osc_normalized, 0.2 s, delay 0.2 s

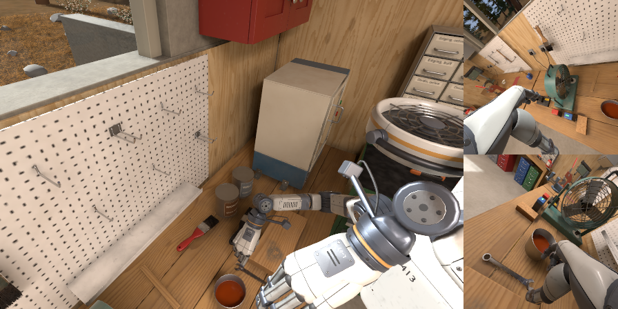R 335 -318 960, 0 0 -100, 71 71 0, 47, tips 15 3 125, 15 87 122, 6 44 75, -10 41 66, -21 39 60. L 384 -15 1407, 0 0 -100, -100 0 0, 96, tips 15 12 123, 21 -106 124, 4 -106 125, -13 -107 122, -28 -104 102. Camera 546 123 1809, -22 -76 -61, -97 23 5

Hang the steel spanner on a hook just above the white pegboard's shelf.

[0.031, -0.035, -0.055, 0.003, 0.003, 0.001, 0.46, 0.001, 0.041, -0.074, 0.002, -0.052, -0.003, 0.000, 0.000, 0.000, 0.000, 0.000, 0.000, 0.000, 0.000, 0.000, 0.000, 0.000, 0.000, 0.000, 0.000, 0.000, -1.00, 0.000, 0.000, 0.000, 0.000, 0.000, 0.000, 0.000, 0.000, 0.000, 0.000, 0.000, 0.000, 0.000, 0.000, 0.000]
